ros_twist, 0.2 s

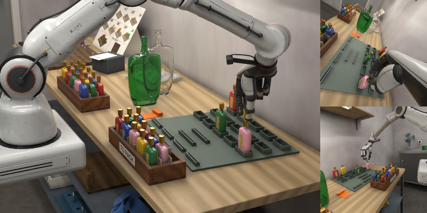R 715 -76 151, 0 0 -100, 36 93 0, 20, tips 21 46 177, 34 88 178, 9 88 177, -14 57 94, -30 56 85. Base. Camera -211 -1328 742, 42 84 -35, 89 -45 0

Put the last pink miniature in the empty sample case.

twist: {linear: {x: 0.002, y: 0.001, z: -0.071}, angular: {x: 0.00, y: 0.00, z: 0.00}}
gripper: {position: 0.014}
thumb: {thumb_x: 0.000, thumb_y: 0.006, thumb_z: 0.000}
index: {index_x: 0.000, index_y: -0.014, index_z: 0.000}
middle: {middle_x: 0.000, middle_y: -0.009, middle_z: 0.000}
ring: {ring_x: 0.000, ring_y: 0.000, ring_z: 0.000}
little: {little_x: 0.000, little_y: 0.000, little_z: 0.000}
cmd_vel: {linear: {x: 0.000, y: 0.000}, angular: {z: 0.00}}
